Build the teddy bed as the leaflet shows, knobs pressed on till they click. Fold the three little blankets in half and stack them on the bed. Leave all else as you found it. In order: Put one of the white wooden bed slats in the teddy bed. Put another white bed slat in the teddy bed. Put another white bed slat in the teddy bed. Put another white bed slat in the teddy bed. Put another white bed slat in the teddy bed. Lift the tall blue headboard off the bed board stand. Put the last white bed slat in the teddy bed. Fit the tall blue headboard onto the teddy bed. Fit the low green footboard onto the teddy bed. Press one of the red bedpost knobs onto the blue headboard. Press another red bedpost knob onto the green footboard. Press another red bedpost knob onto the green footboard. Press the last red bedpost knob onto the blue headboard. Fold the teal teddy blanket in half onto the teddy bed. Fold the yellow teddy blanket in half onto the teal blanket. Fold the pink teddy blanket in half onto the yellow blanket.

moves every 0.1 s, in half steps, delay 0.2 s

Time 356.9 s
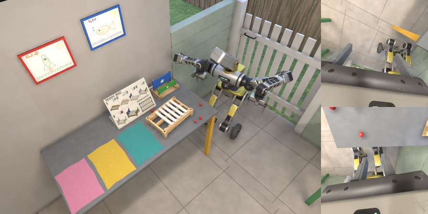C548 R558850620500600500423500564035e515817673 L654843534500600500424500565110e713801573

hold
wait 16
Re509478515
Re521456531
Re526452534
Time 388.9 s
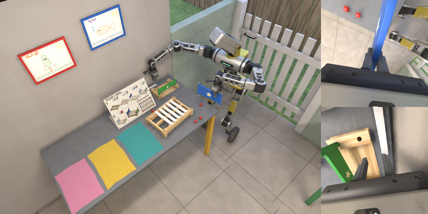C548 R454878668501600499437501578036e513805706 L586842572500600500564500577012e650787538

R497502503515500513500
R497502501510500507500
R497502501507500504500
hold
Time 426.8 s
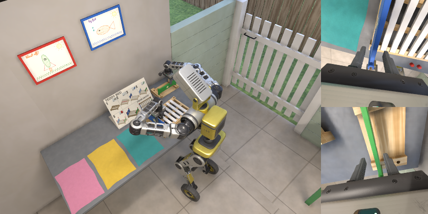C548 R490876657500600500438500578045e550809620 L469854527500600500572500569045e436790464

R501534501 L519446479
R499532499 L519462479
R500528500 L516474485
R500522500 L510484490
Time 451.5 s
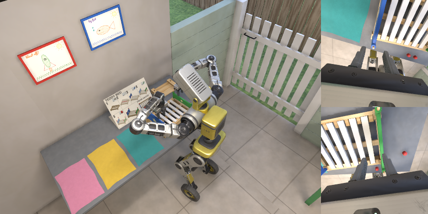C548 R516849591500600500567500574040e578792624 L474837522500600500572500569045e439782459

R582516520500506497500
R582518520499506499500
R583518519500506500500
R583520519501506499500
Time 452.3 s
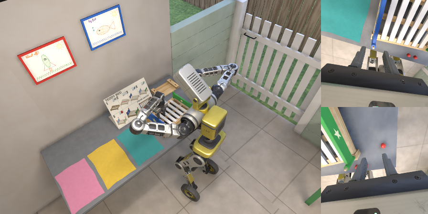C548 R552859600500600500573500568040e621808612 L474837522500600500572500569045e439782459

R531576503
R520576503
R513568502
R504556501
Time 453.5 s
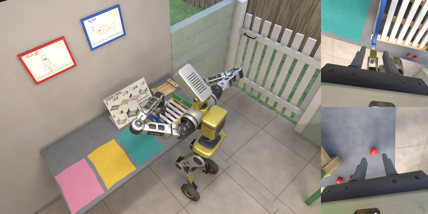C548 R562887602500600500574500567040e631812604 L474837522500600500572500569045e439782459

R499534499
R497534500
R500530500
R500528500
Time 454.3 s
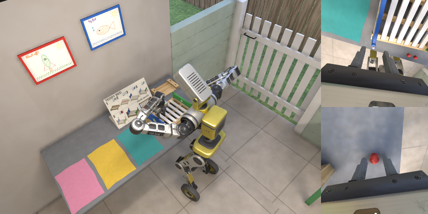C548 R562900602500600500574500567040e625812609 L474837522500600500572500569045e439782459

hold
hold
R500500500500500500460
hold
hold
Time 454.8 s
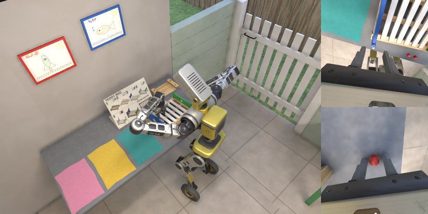C548 R562901602500600500574500567040e624812610 L474837522500600500572500569045e439782459

hold
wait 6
R500492500
R497480500
R496466501
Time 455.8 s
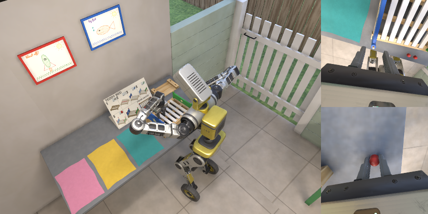C548 R562901602500600500574500567023e624812610 L474837522500600500572500569045e439782459

R494452503
R493438504
R491426506
R487422507
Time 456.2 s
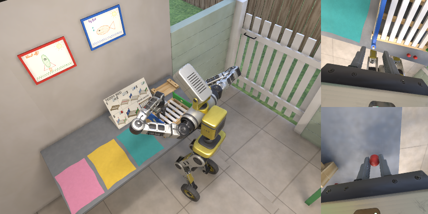C548 R561894603500600500574500567023e627811608 L474837522500600500572500569045e439782459

R482424507
R467428512
R452436517500500500500
R440448519
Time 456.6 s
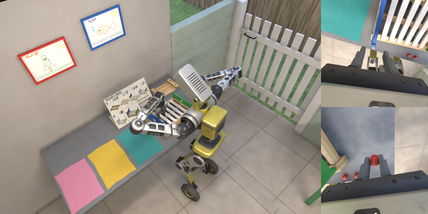C548 R558877604500600500574500567023e629811606 L474837522500600500572500569045e439782459

R433456521
R431460524
R431460524
R429462522
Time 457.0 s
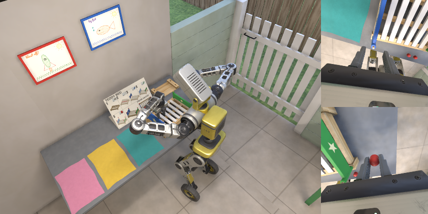C548 R546865608500600500574500567023e617808615 L474837522500600500572500569045e439782459

R429464522
R431470518
R433476512
R436484507
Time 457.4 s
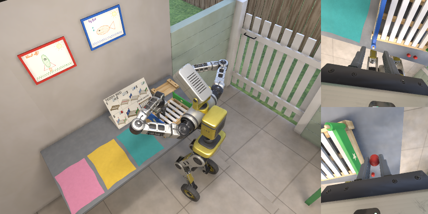C548 R530856613500600500574500567023e601803622 L474837522500600500572500569045e439782459

R439492504e439480507
R438498502e439482504
R438500500e438490502
R443502500e445498501
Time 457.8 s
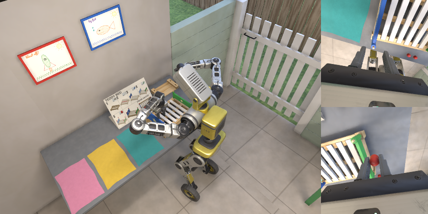C548 R515852614500600500574500567023e587799624 L474837522500600500572500569045e439782459

R452502500
R465502498
R477500500
R490500501
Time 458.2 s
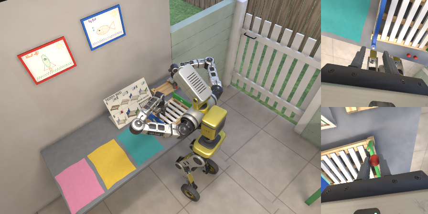C548 R503853614500600500574500567023e574798625 L474837522500600500572500569045e439782459

R497500500
hold
hold
R500510500
R500520500
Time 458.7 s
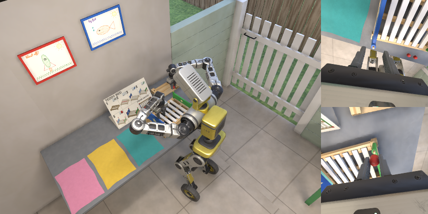C548 R500853614500600500574500567023e571798624 L474837522500600500572500569045e439782459

R500528500
R500530500
R500524500
R500516500
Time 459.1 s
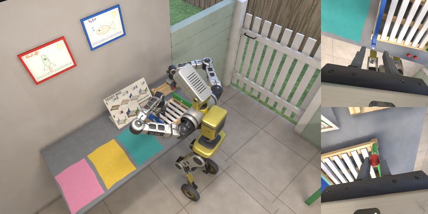C548 R500856614500600500574500567023e571799625 L474837522500600500572500569045e439782459

R500510500
R500508500
R500508500
R500508500
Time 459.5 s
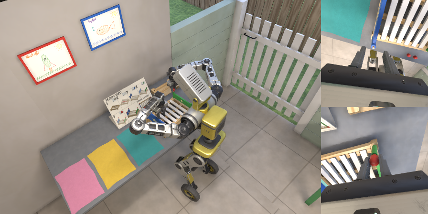C548 R500860614500600500574500567023e571801625 L474837522500600500572500569045e439782459

R500508500
R500506500
hold
hold
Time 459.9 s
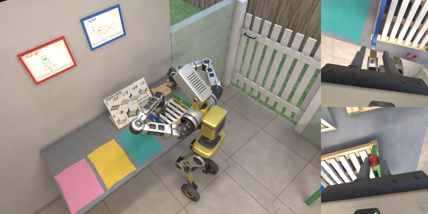C548 R500862614500600500574500567023e571802625 L474837522500600500572500569045e439782459

R500500500
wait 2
R500504500
R500506500
R500506500
R500506500
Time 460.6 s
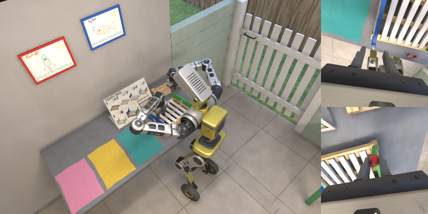C548 R500863614500600500574500567023e571802625 L474837522500600500572500569045e439782459

R500508500
R500510500
R500512500
R500516500
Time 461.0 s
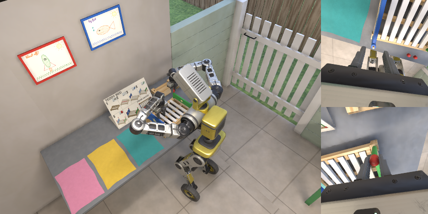C548 R500864614500600500574500567023e571803625 L474837522500600500572500569045e439782459

R500518500
R501522501
R501522501
R500524500
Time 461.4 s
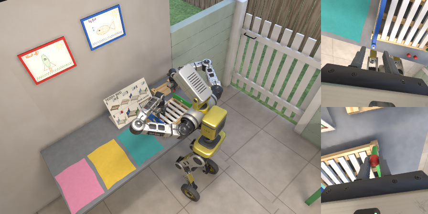C548 R499864614499600500574500567023e571803625 L474837522500600500572500569045e439782459

R501524499
hold
hold
R503516500
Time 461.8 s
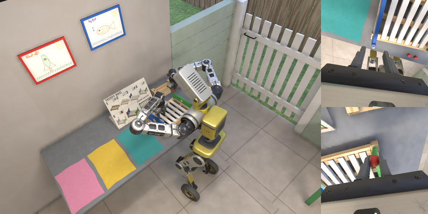C548 R499865614499600501574500567023e570803625 L474837522500600500572500569045e439782459

R503512500
R501508499
R501504499
R501500499
R501496499
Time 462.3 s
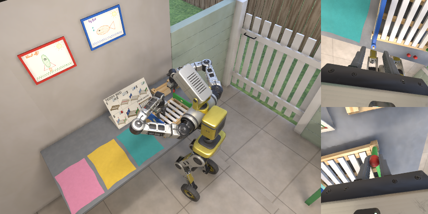C548 R499865614499600500574500567023e571803625 L474837522500600500572500569045e439782459

R500492500
R500490500
R500494500
hold
hold
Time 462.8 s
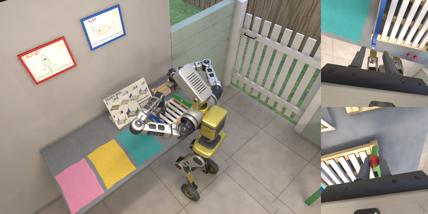C548 R500863614500600500574500567023e571803625 L474837522500600500572500569045e439782459

R500502500
R500504500e496492499
R500506500e496492499
R500506500e497502500
R500506500
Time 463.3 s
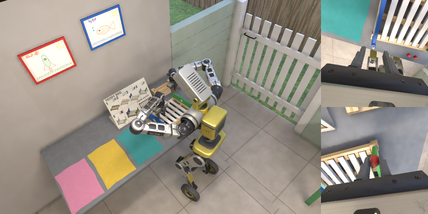C548 R500864614500600500574500567023e571802625 L474837522500600500572500569045e439782459

R501506501
hold
hold
R500504500501500499517
hold
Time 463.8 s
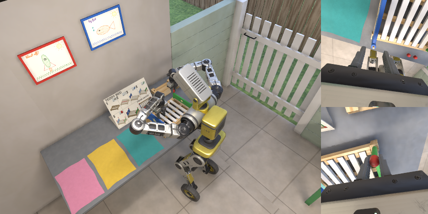C548 R499865614500600499574500567023e571802625 L474837522500600500572500569045e439782459

hold
hold
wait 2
R500492500
R500480500
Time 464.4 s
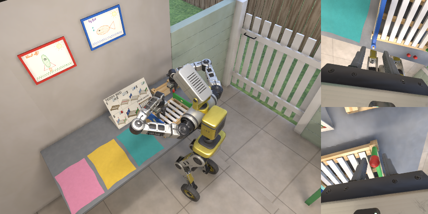C548 R499865614501600500574500567040e570802625 L474837522500600500572500569045e439782459

R500464500
R504452499
R517444489500498500500
R531440478500496500500
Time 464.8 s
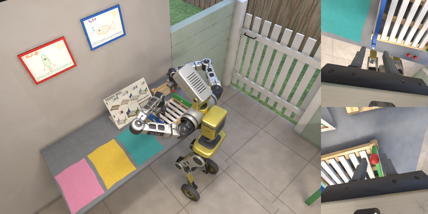C548 R499861614500600500574500567040e570801625 L474837522500600500572500569045e439782459

R547446468500496500500
R557454464500494500500
R560460461500494500500e550484496
R557464461499494499500e545484495
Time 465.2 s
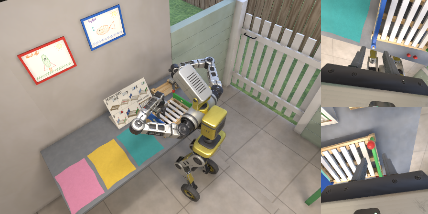C548 R506848610500600501572500569040e577797625 L474837522500600500572500569045e439782459

R548468466499494499500
R540474475499496499500
R527482482
R517490489499498499500
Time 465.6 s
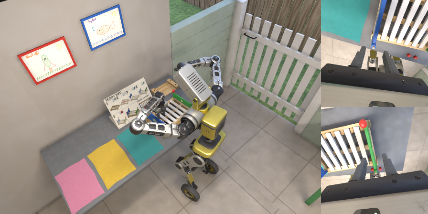C548 R519840602500600501569500572040e587794624 L474837522500600500572500569045e439782459

hold
R501500499
R500500500500500500500
hold
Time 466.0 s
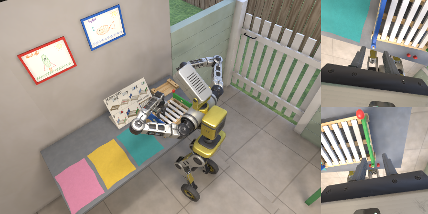C548 R523837599500600500568500573040e590794623 L474837522500600500572500569045e439782459

B499500500
B491500500
B476500500
B461500500
B451500501
B448500501
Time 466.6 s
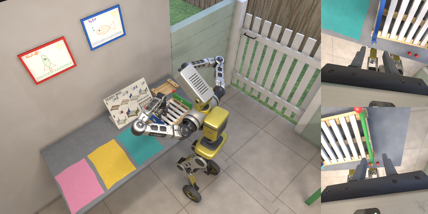C548 R528837595500600500568500573040e593794620 L479837518500600500572500569045e443782456

B450500501
B458500500
B472500500
B489500500
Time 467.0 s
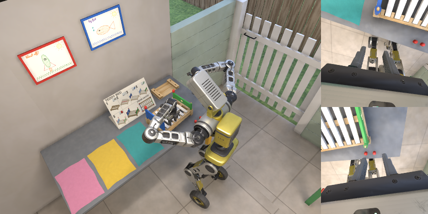C548 R546837580500600500568500574040e610794606 L497837503500600500572500569045e460782441

B499500504
B502500510
B501500517
B500500525
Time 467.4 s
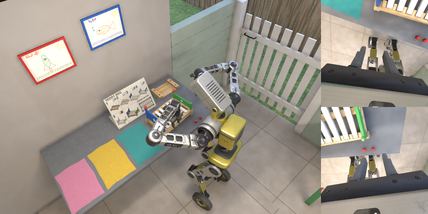C548 R548837577500600500567500574040e616794602 L500837500500600500571500570045e466782436

R499500499 B500500533
B500500539
R499500498 L499500498 B499500546
B499500552
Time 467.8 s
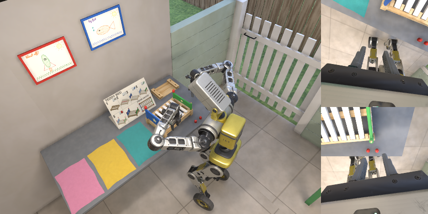C548 R540837574500600500560500580040e606794604 L499837493500600500565500576045e469782428

B500500557
B500500562
L500500500 B500500567
R499500498 B500500572
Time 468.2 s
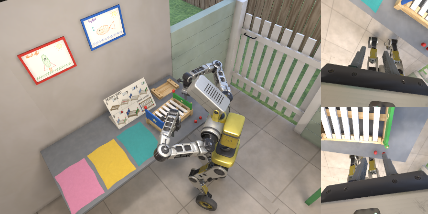C548 R525837566500600500546500589040e586794607 L497837479500600500551500586045e479782411

B500500575
B500500577
B500500579
B500500580
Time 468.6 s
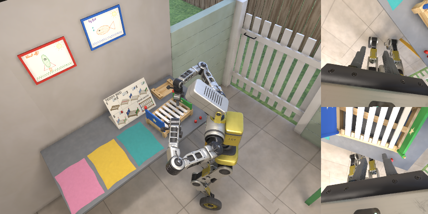C548 R506837551500600500525500597040e557794605 L499837460500600500531500595045e496782390

B500500581
B500500581
B500500580
B500500579
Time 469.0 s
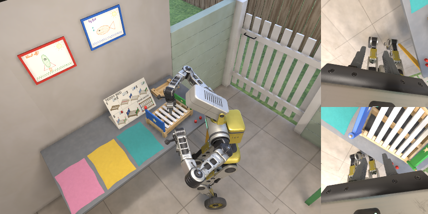C548 R490837530500600500500500600040e527794595 L507837441500600500506500600045e521782372

B500500577
B500500573
B500500569
B500500565
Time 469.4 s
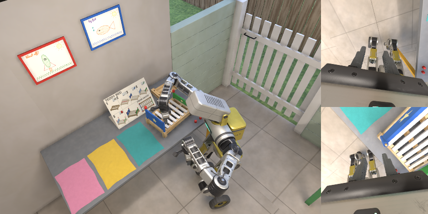C548 R480837507500600500476500597040e500794579 L518837424500600500482500598045e548782361

B500500561
B500500556
B500500550
B500500543
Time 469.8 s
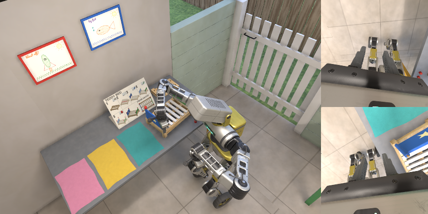C548 R477837487500600500457500590040e481794560 L530837413500600500463500593045e573782357

R499500502 B500500536
B500500530
B500500523
B500500515
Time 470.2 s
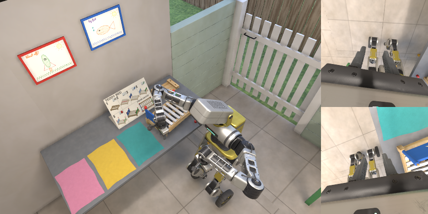C548 R476837474500600500446500584040e471794546 L539837407500600500451500587045e590782357

R501500503 L499500502 B500500507
B505500502
B517500500
B532500500
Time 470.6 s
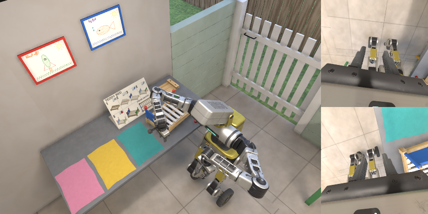C548 R477837470500600500443500582040e467794540 L542837405500600500448500585045e596782358

B544500500
B552500500
B553500500
B549500500
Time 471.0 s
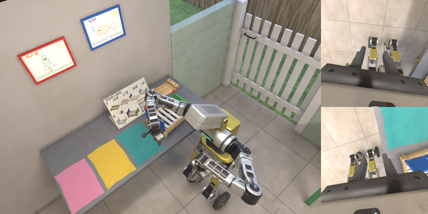C548 R465837460500600500443500582040e458794533 L529837396500600500448500585045e586782350

B539500500
R502498501 B525500500
B509500500
B500500497
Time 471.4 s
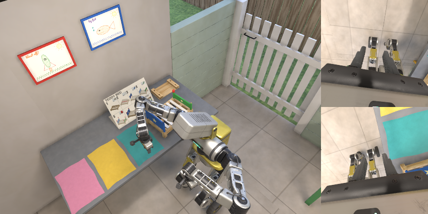C548 R448837448500600500443500582040e441794519 L513837383500600500448500585045e569782337

B499500491
B501500483
B502500477
B503500470
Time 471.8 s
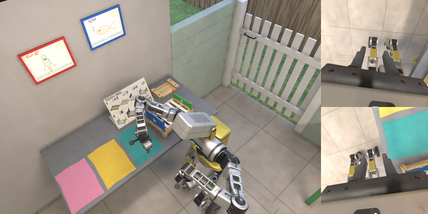C548 R448837449500600500444500583040e440794519 L512837384500600500449500586045e566782335

R501500503 L499500502 B504500464
B504500458
B504500453
B505500448
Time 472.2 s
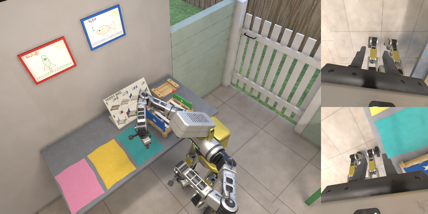C548 R447837459500600500453500588040e445794528 L503837387500600500458500591045e554782334

B506500442
B506499437
B506499433
R501500502 B506500430
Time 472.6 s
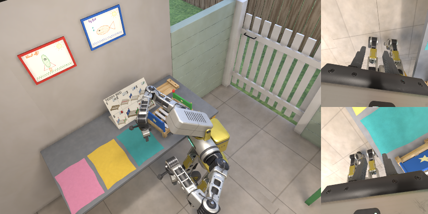C548 R447837475500600500469500595040e456794543 L490837395500600500474500597045e532782334

B506500427
B506499424
B507499421
B507500420
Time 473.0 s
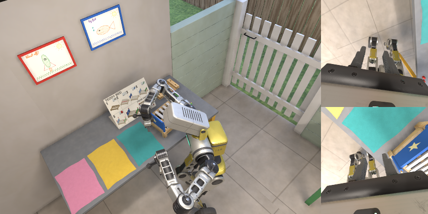C548 R452837497500600500490500600040e475794561 L476837409500600500496500600045e504782339

B507500419
L500500500 B507499418
B507499418
B507499418
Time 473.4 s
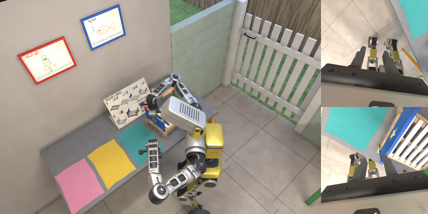C548 R462837519500600500516500599040e501794575 L464837427500600500521500598045e474782353

B507500419
B507500421
B506500424
B506499426
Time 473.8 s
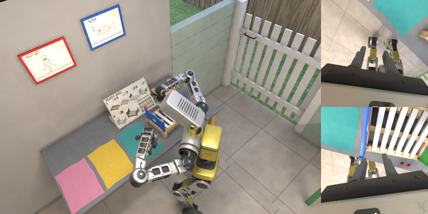C548 R478837537500600500540500592040e530794582 L457837449500600500545500589045e447782375

B506499429
B506500433
B506500437
B505500442
